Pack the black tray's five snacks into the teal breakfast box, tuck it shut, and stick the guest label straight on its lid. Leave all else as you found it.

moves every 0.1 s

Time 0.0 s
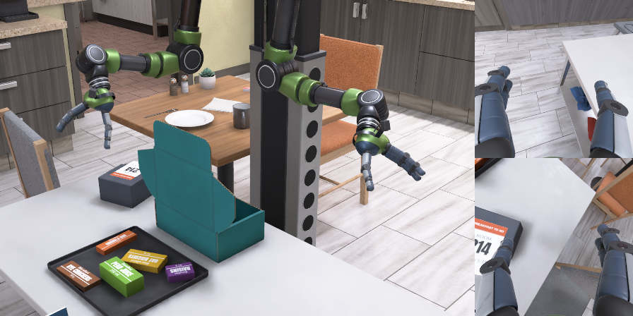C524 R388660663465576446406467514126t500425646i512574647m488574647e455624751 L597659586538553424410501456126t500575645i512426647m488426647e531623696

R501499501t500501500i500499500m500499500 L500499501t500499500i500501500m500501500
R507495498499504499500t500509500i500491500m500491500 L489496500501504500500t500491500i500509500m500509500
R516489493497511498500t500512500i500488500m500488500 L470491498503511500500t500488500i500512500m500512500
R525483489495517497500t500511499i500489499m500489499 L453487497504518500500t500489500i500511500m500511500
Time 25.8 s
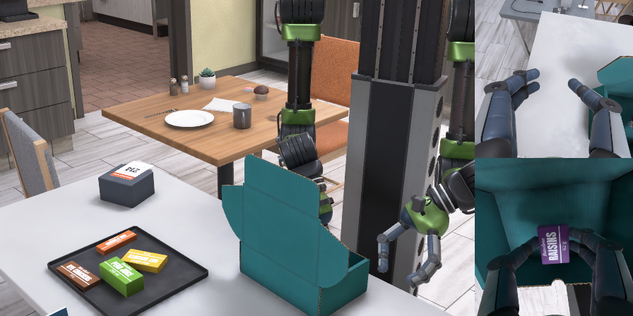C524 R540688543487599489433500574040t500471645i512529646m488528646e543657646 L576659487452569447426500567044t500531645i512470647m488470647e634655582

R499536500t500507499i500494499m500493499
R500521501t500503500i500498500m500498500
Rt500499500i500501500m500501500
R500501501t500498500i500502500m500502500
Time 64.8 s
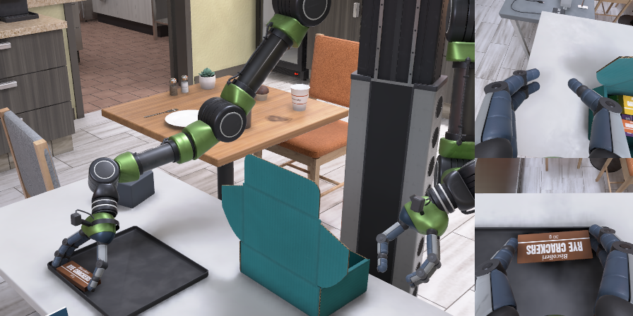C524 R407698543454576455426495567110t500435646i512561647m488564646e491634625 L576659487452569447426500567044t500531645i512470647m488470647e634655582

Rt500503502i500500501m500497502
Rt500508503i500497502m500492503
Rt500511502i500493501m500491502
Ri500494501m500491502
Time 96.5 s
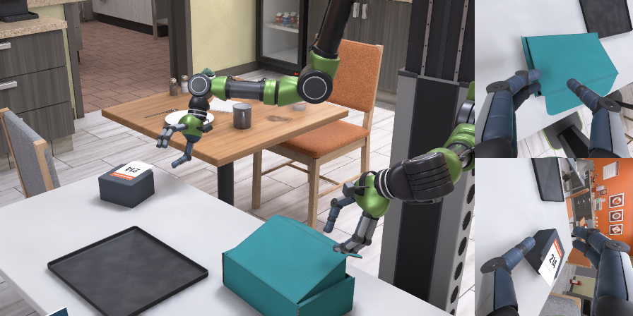C524 R451670652449540424462410479059t500461645i512537646m488537647e559626677 L551657515445584503466474590040t500529645i512473647m488472647e638617569

R524494433494514483500 L509497522481513495500i500499500
R524495432494515483500 L509498523481513495500
R524496432494515483500 L509498523481513496500
R524496432493514483500 L508499524481514496500
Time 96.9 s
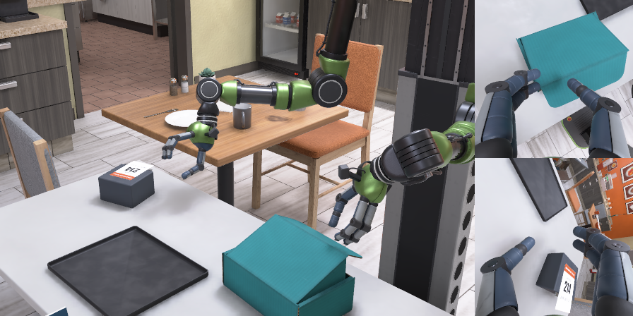C524 R459668629444546431442419493059t500461645i512537646m488538647e567627673 L554657522450586492480497598042t500530645i512471647m488471646e640621576

R523496432493514483500 L507500524481514496500
R523496432494514483500 L506501524481513496500
R523495432494514483500 L505502525481513496500
R523495432494514483500 L504503525481513496500
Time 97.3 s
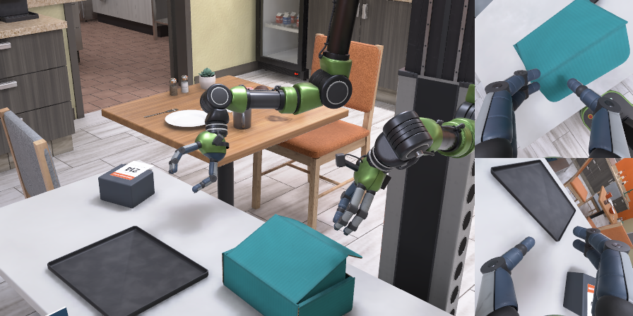C524 R468667603443554438426434512059t500461645i512537646m488538647e567627670 L556657531452585479498523597042t500530645i512471647m488471646e644624585

R523496432494514483500 L503504526481513496500
R523498432494514484500 L503504526481513496500
R523499433494514484500 L502505527481514496500
R524500433494514484500 L501506527481514496500
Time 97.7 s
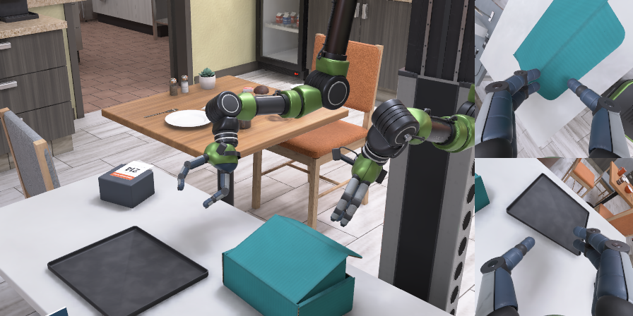C524 R475667580444561444418451529059t500461645i512537646m488538647e564626665 L557658539451581467515544588042t500530645i512471647m488471646e648626592

R524501433495513484500 L501507528481513496500
R525502433495513485500 L500507528481513496500
R526503433495512486500 L501507528481513496500
R526505434495512486500 L500507528481513496500
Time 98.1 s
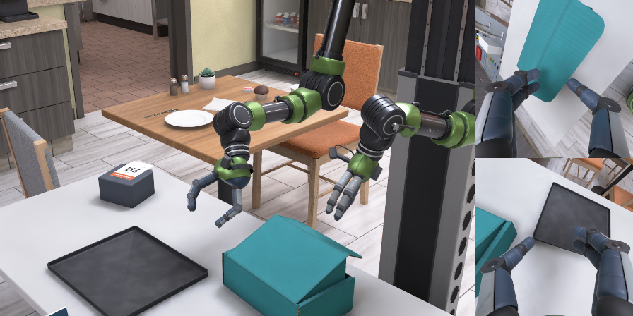C524 R484668557447568450416468545059t500461645i512537646m488538647e559624655 L556661548450575457530562573042t500530645i512471647m488471646e654627599

R526506434495511486500 L501507528481513496500
R527507435495511486500 L501507527481513496500
R527507435495511487500 L501505519486510497500
R527508435495512487500
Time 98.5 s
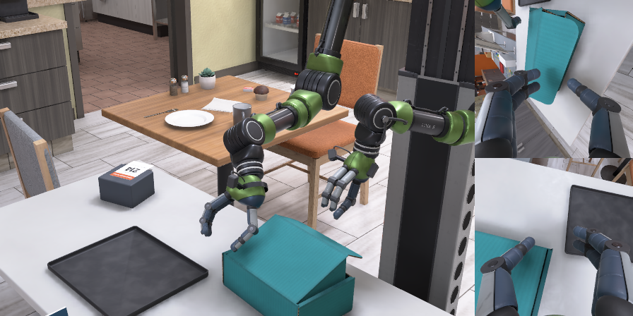C524 R492671537451574453419482556059t500461645i512537646m488538647e555619642 L556663556447568450542573555042t500530645i512471647m488471646e660628602

R526508435495512487500
R525508437496511487500 L501500501
R519505455497508491500
hold
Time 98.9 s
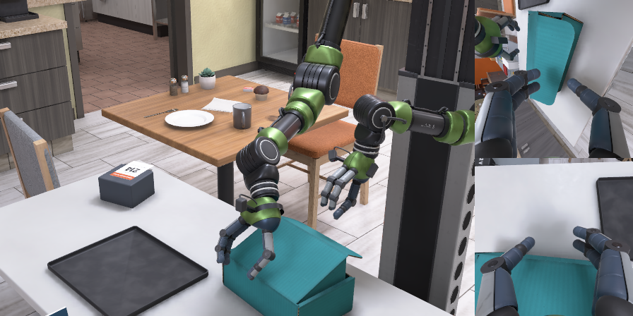C524 R502674513457579456426498568059t500461645i512537646m488538647e552609625 L556664557446567449544574550042t500530645i512471647m488471646e660628602

hold
hold
R499498501 L500499502
hold
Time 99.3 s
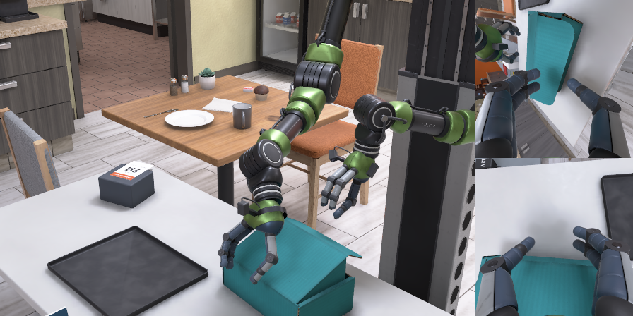C524 R503674512458579456427499569059t500461645i512537646m488538647e552608623 L556663558446567449544574550042t500530645i512471647m488471646e660628602

hold
hold
hold
R501499502
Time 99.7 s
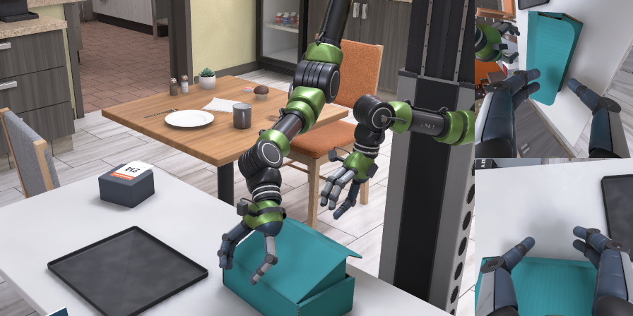C524 R503674511458579456427499569059t500461645i512537646m488538647e552608623 L556664557446567449544574551042t500530645i512471647m488471646e660628602

R500499503 L501499502
hold
hold
hold
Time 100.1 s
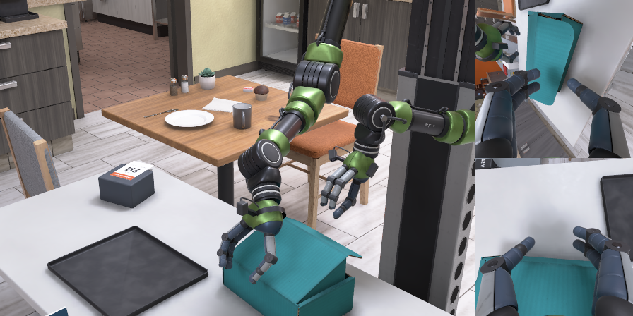C524 R502674512458579456427499569059t500461645i512537646m488538647e552608623 L556663558446567449544574551042t500530645i512471647m488471646e660628602

R501513501500500499500
R502525502
R505531505502501497500
R509525508504501496500
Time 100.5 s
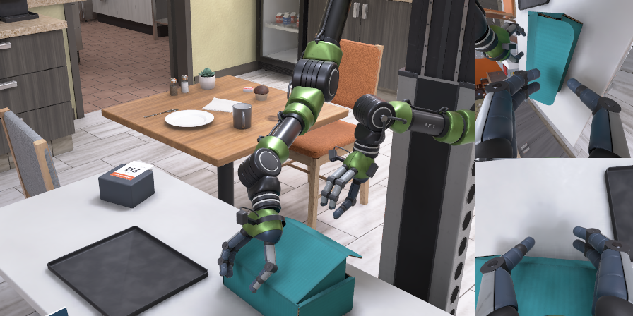C524 R503681512459580456427500569059t500461645i512537646m488538647e550606621 L556663558446567449544574551042t500530645i512471647m488471646e660628602

R516515511508500493500
R521509515511498490500
R524504518513497488500
R526503520513497487500
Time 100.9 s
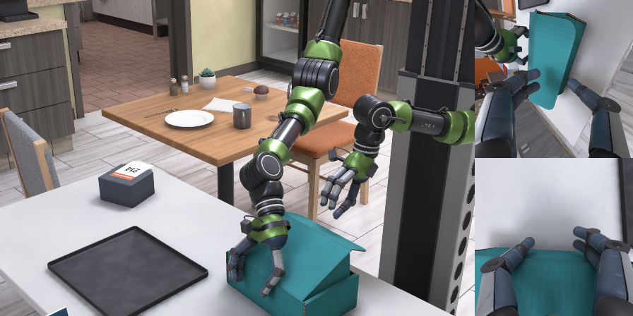C524 R508685516466586463427500568059t500461645i512537646m488538647e551605620 L556663558446567449544574551042t500530645i512471647m488471646e660628602

R526503521513497488500
R524502519512497490500 L500500500
R516501513509498493500 L498506497501501499500
R509500507 L496512494
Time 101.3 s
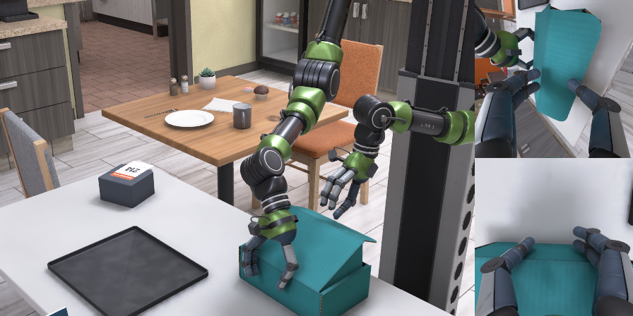C524 R517687523480595477425500566059t500461645i512537646m488538647e551606621 L556664557446567450544574551042t500530645i512471647m488471646e660628602

L493516492501501499500
L491516491
L490512490
Rt500500501 L489505490
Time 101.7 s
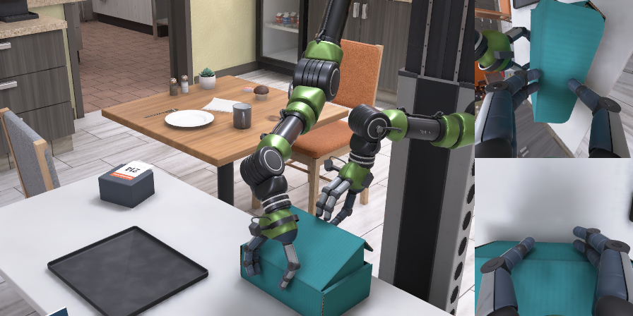C524 R517687523481596478425500566059t500461645i512537646m488538647e551606621 L553669554446568451546573551042t500530645i512471647m488471646e656627601

L491497491
L492490493
L493485494
L493484494
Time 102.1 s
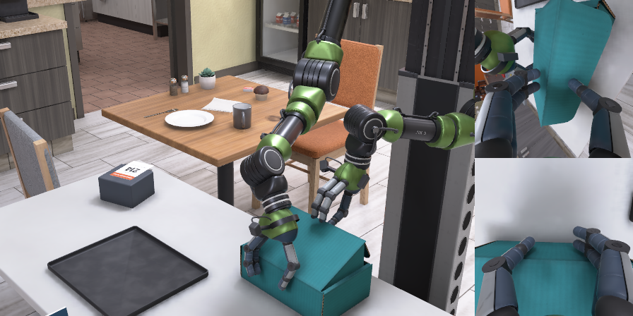C524 R517687523481596478425500566059t500461646i512537646m488538647e551606621 L550667551446568451546573551043t500532646i512471647m488471646e653627600

L493484493t500498500
Rt500500499m500501500 L492485493
L494489495
Lt500497499
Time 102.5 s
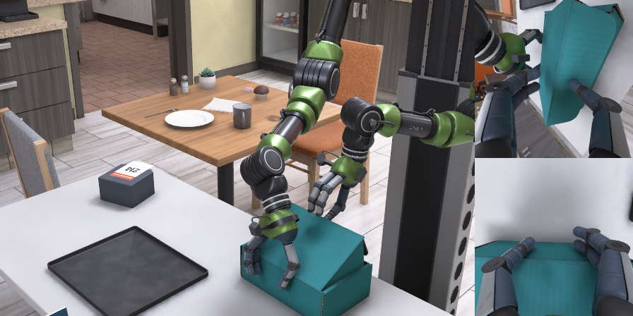C524 R517687523481596478425500566059t500461645i512537646m488538647e551606621 L548663549446569451546573551044t500532646i512471647m488471646e649627598

Rt500499500 Lt500496499
hold
hold
L496496497
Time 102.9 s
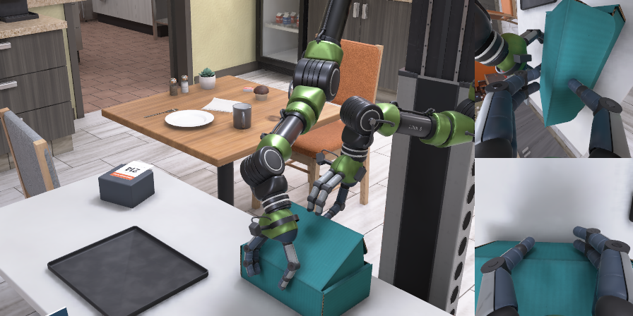C524 R517687523481596478425500566060t500461645i512537646m488538647e551606621 L548662549446569451546573551043t500531645i512471647m488471646e649627598

L493494494t500496500
L492497493
L495504496
L499511500
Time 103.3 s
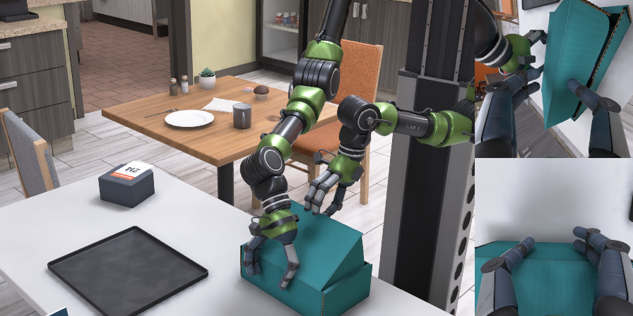C524 R517687523481596478425500566060t500461645i512537646m488538647e551606620 L546661548446569451546573551041t500529645i512471647m488471646e647626597

L503517503
L505521505t500499501
L506522505t500500501
L504516504
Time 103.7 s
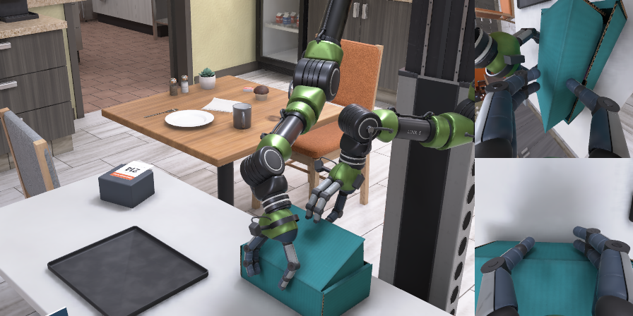C524 R517687523481596478425500566060t500461645i512537646m488538647e551606620 L547667549446569451546573551040t500528645i512471647m488471646e649627598

Rm500499500 L502509502t500501500
Lt500501500
hold
Rt500499500
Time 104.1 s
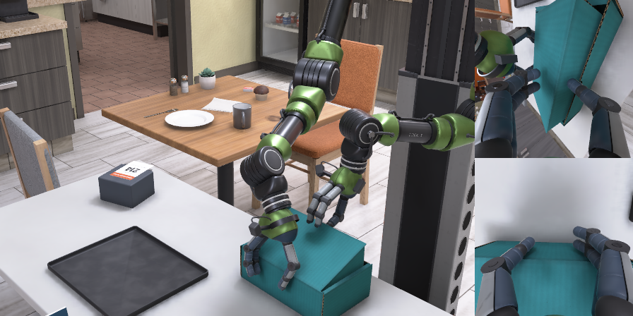C524 R517687523481596478425500566059t500461645i512537646m488538647e551606620 L548670549446568451546573551042t500530645i512471647m488471646e650627598

hold
L501503503500500500500
Rm500501500 L504506507
L506512511501500499500
L507517512
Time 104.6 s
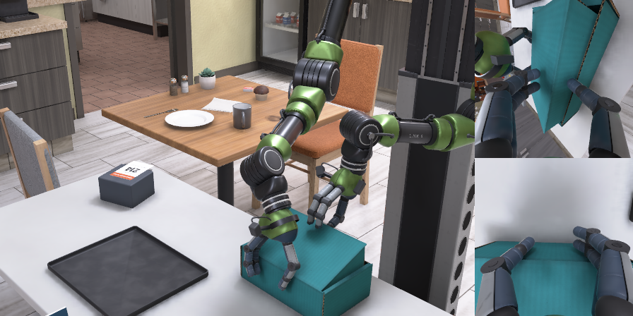C524 R517687523481596478425500566060t500461645i512537646m488538647e551606621 L548672551446569451546572551042t500530646i512471647m488471646e651627599

R499491501500497503500t500508500i500492500m500491500 L507521511
R496476501500493507500t500512500i500488500m500488500 L506524509t500501500
R491463503500490511500t500512500i500488500m500488500 L505527507
R487458508500488513500t500512500i500488500m500488500 L504528506m500502500
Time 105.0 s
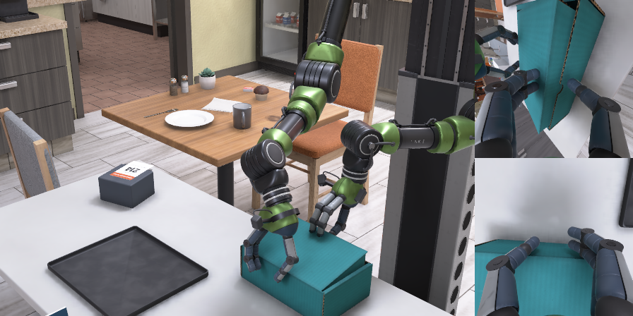C524 R516681523477594477421495561040t500471646i512528646m488528647e552608623 L550680554447569451546572552043t500530646i512470647m488469647e654627600

R482466521500487513500t500504499i500498499m500497499 L503524504
R476478537500487512500t500510497i500493498m500492498 L502516503m500503500
R472488551501488512500t500502500i500499500m500499500 L501509501i500502500m500504500
R469493558501488512500t500505499i500496500m500496499 L501504501
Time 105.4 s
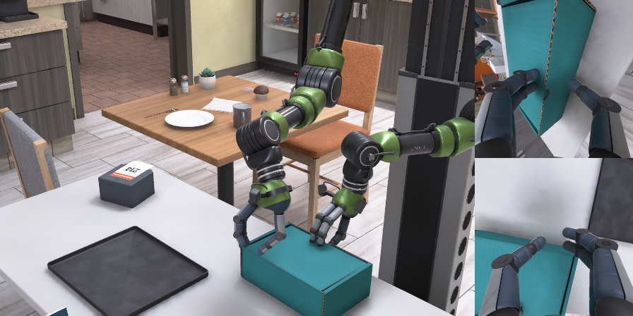C524 R508671533467590472414483548024t500480644i512521645m488521646e554614633 L551686555447569451546572552045t500530646i512469647m488468647e654627600

R469495560501488513500t500499501i500500501m500499501 L501496502502499501500m500506500
R469496561501488513500t500502500i500499500m500498500 L502479503505499503500m500507499
R470497561501488513500t500508498i500495499m500494499 L502463503508497505500i500504499m500508499
R471497562501488513500t500500501i500499500m500499500 L503453503509497507500i500501500m500503499
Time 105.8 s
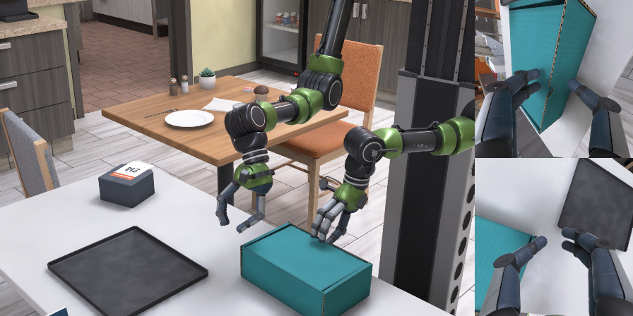C524 R497670554458585467411470535019t500482644i512519646m488518646e557621647 L551681555445570454543571555041t500530646i512471647m488473647e656627601

R472498562501487513500t500505499i500495499m500495499 L503457498512494507500t500495500i500505500m500506500
R473500563501487514500t500496502i500501501m500502501 L502467490516491506500m500505500
R474502563501487514500 L500477480520487505500t500495500i500505500
R475504563501486514500 L500485473523484504500t500495500i500505500m500505500
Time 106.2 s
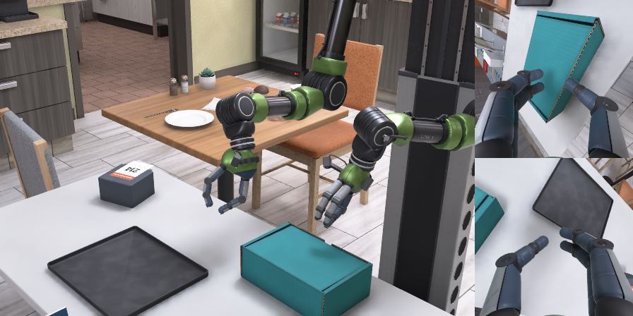C524 R487670575451578460413456521018t500482645i512518646m488517646e562625659 L552668553444573461532563571031t500526646i512476647m488478646e655627599

R475504563501486514500 L500490469525483504500t500495500i500505500m500505500
R476505564501486515500t500499500 L501492467526482504500t500495500i500505500m500505500
R478506564501486516500 L501492467526482504500t500495500i500505500m500505500
R479506565501485516500 L501492467526482504500t500495500i500505500m500505500
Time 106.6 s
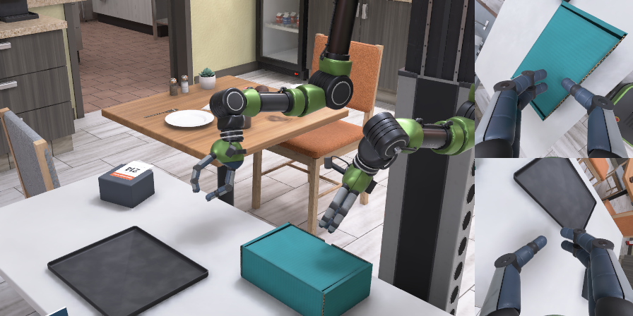C524 R479671594447570453418443508021t500480646i512518646m488518646e568627669 L551666544447580471515543589021t500521646i512481647m488483646e648626592

R479507565501485516500 L501492467526482504500t500495500i500505500m500505500
R478507565501485515500 L501492466527482504500t500495500i500505500m500505500
R478507564501486516500 L500493466527482504500t500495500i500505500m500505500
R478507564501486516500 L500493466526482504500t500495500i500505500m500505500
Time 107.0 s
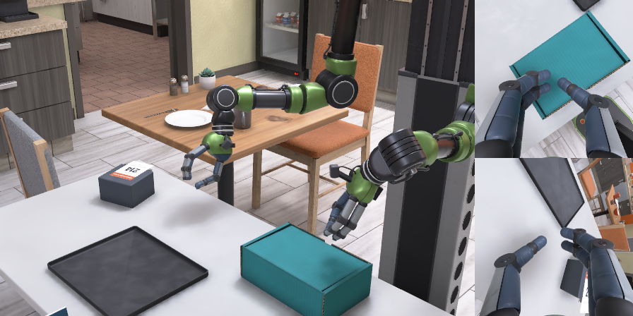C524 R470673618444559442431428493021t500480646i512518646m488518646e572627673 L552663531448584488491508599008t500514646i512487647m488490647e642623582

R478507564501486516500 L501493467526482504500t500495500i500505500m500505500
R477507565501485515500 L502493467526482504500t500495500i500505500m500505500
R477507565501485515500 L502493467526482504500t500495500i500505500
R477507565501485515500 L501493467526482504500t500497499i500502499m500502499
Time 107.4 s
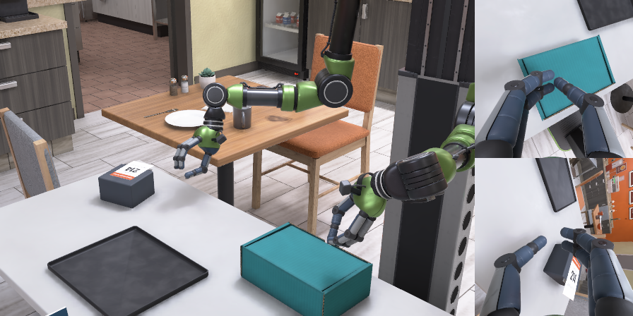C524 R462676640446549432448417482021t500480646i512518646m488518646e569627674 L552661520445583503470477593000t500508646i512493647m488495647e639619572

R476507563501486515500 L501493467526482504500t500493496i500506497m500506497
R473507561501487515500 L502493467526482504500t500488494i500510496m500510496
R467508557501487514500 L502494473521485503500t500486493i500512495m500512495
R460509552501488513500 L502496484513491502500t500493497i500506498m500507497
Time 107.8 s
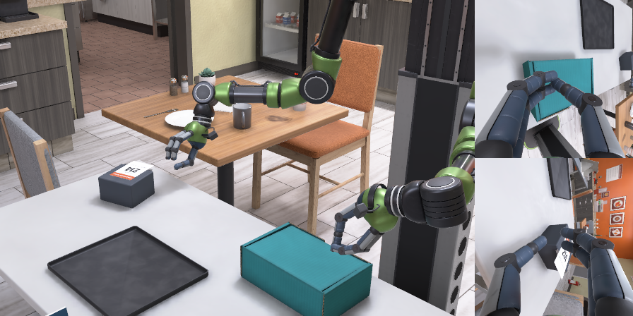C524 R453679660450540423467409474021t500480646i512518646m488518646e558625679 L552659509439578516455450574000t500503643i512497645m488498646e638614561

R454509546501490511500 Lt500500501i500499500m500501499
R450510541501491510500 Lm500501500
R456507532501493508500 Lt500500499m500501500
R473504520 Lt500499499
